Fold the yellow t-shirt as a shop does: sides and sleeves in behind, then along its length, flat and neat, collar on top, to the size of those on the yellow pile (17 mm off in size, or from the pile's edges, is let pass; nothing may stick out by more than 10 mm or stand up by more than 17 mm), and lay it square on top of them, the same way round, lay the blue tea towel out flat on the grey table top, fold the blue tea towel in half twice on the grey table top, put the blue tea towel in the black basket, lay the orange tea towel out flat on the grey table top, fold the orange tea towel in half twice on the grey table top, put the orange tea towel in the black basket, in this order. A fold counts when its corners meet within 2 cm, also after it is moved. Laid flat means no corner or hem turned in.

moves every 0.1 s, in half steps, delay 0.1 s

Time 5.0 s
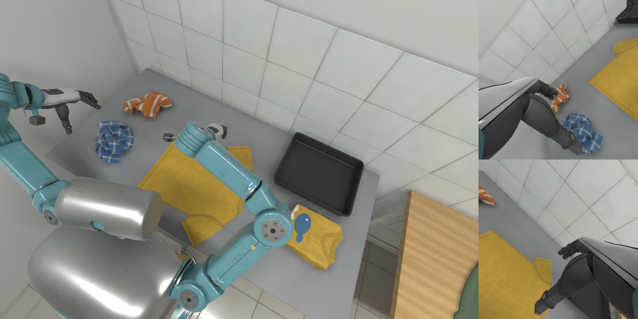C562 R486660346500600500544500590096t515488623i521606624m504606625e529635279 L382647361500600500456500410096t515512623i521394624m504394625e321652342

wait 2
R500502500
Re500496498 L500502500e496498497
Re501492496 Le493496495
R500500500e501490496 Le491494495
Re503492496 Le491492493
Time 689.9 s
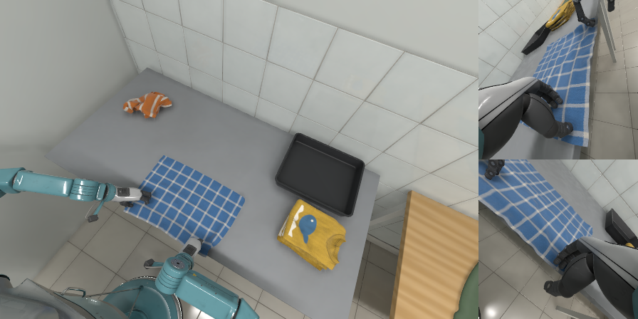C562 R469720266491598483544519588040t515519624i521574626m504574625e525672213 L411724314500600500405499468044t515482624i522424626m505423625e316668310

R500496500
R500498502 Lm499500501
hold
hold
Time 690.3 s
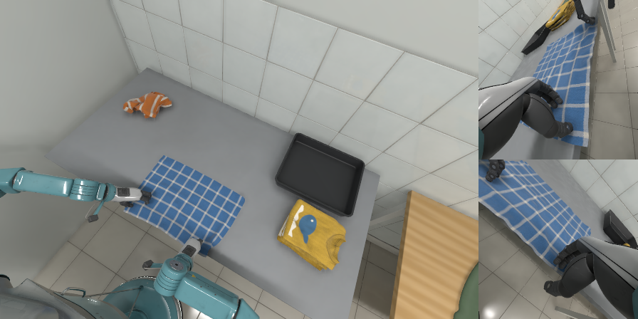C562 R469718266492598484544518588040t515519624i521574626m504574625e525671213 L411724314499600500405499468043t515482624i521424625m504423625e316668310

R500500500
Li499499500
hold
L500508502 B498500500
L501508508 B496500500
L504508513 B493500500
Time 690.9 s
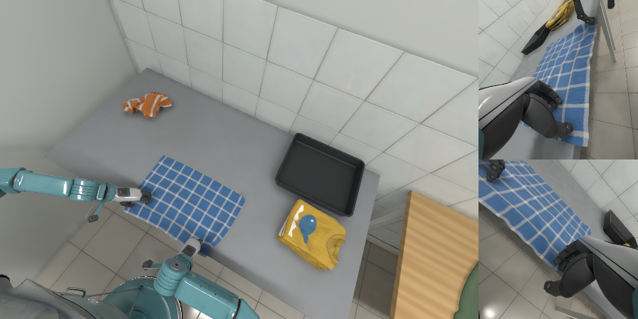C562 R469718265492598484544518588040t515519624i521574626m504574625e525671213 L411724314499600500405499468043t515482624i521424625m504424625e316668310

L506508517 B491501499
L507508521i501500500 B489501499
L509508524 B487500499
L510508526500498502500 B486500499
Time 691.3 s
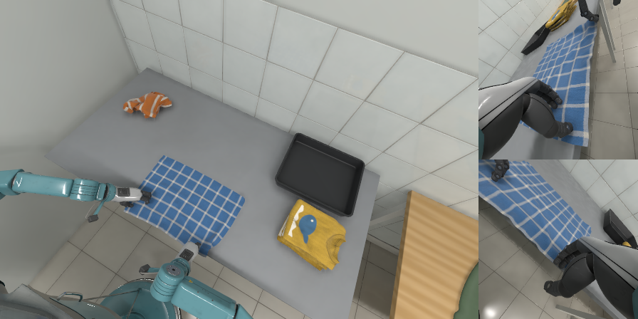C562 R467718262492598484544518588040t515519624i521574626m504574625e523671209 L411724314500600500405499468043t515482624i521424625m504424625e316668307

L510508526m500499500 B485501499
L510508526 B485501500
L511508524i500501500 B486501500
L509508522 B488500499
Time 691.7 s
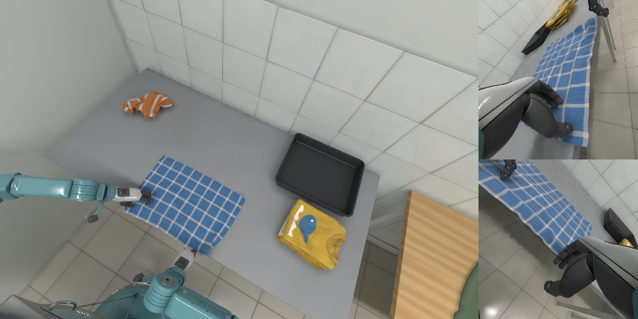C562 R464718256492598484544518588040t515519624i521574626m504574625e520671203 L411724314500600500405500468044t515482624i521423625m504424625e316668303

L507508519 B490500499
L506508515 B492500499
L504508511 B494501500
L503508507m501500500 B496500500
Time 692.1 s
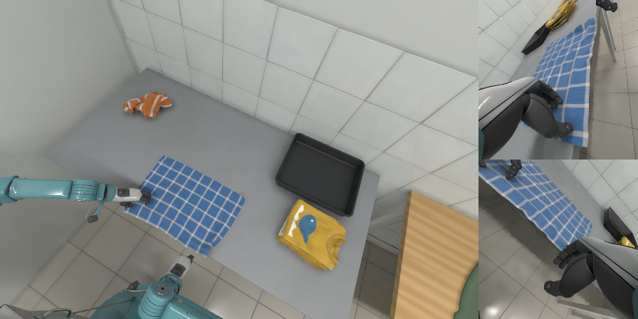C562 R462718252492598484544518588040t515519624i521574626m504574625e518671199 L411724314499600500405499468043t515482624i521424625m504424625e316668300

Lm501500501
hold
Lm500500501
hold
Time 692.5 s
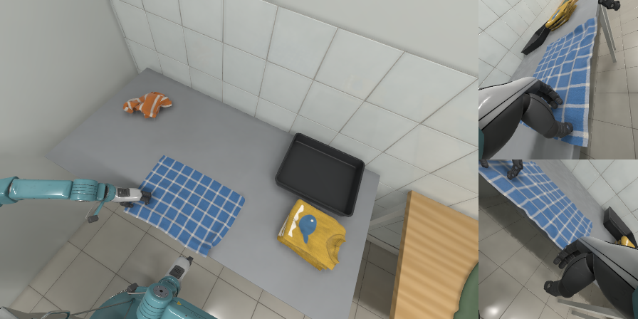C562 R462718251492598484544518588040t515519624i521574626m504574625e517671198 L411724314499600500405500468043t515482624i521425625m505425625e317668299

hold
R502500502t500497500i500503499m500502500 L500500500500500500500
R501500506502498498500
R504498513506494499500
R505496519510490498500i500501500 Lm499499500
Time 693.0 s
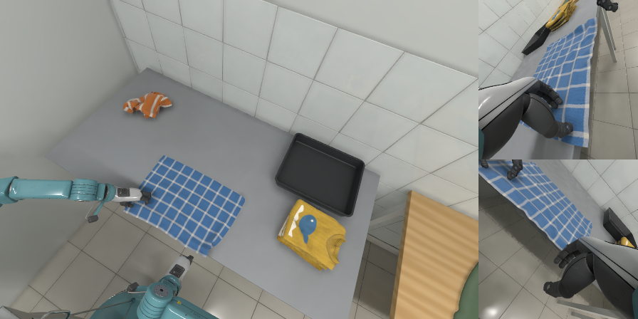C562 R462718252493599485543517589044t515517624i521576625m504576625e517671198 L411724314500600500405500468043t515482624i521425625m505425626e316668299

R508496525513488496500
R510496530515488496500
R510496530515486494500
R510496528515484494500
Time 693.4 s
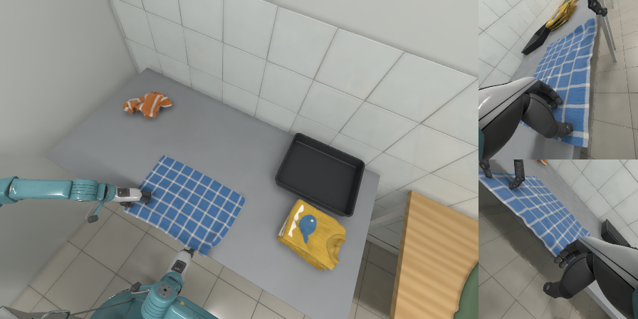C562 R464717258496600494536507593045t515517624i521577625m504576625e518671196 L411724314500600500405500468043t515482624i521425625m504424626e316668299

R508498527517484494500
R508500525517486496500
R509500524517486496500
R509500522517484494500 Lm501499500
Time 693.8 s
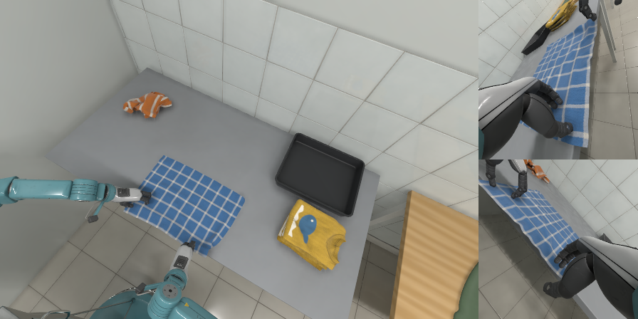C562 R466717264500600506525494597045t515517624i521577625m504576625e519672193 L411724314500600500405500468043t515482624i521425625m504424626e316668299

R507500519517484494500
R507502519519486495500
R508506517523490495500
R508510517529492496500
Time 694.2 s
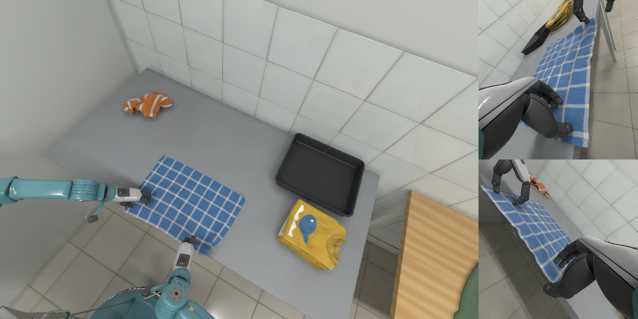C562 R468717269503598519514480597045t515517624i521577625m504576625e520673189 L411724314500600500405500468043t515482624i521425625m505424625e316668299

R506516513531492498500
R507520509533492499500 Lm500500499
R503522505531494496500e497524465
R500522502529496496500 Lm499500500
